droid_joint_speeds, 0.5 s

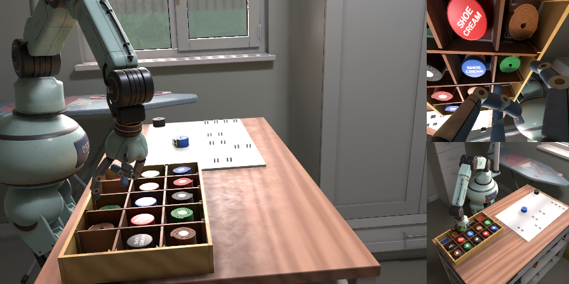R joints 56 52 78 4 67 145, 286 -434 102, -19 27 -94, -89 37 28, 56, tips 0 28 103, 60 35 147, -9 5 147. Torso joints 314. Base. Camera 441 -1333 475, 6 95 -30, 100 -8 -4

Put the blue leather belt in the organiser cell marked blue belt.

[-0.44, -0.35, 0.70, -0.11, -0.40, -0.18, 0.61, 0.000, 0.000, 0.000, 0.000, 0.000, 0.000, 0.000, 0.000, 0.000, 0.000, 0.000, 0.000, 0.000]
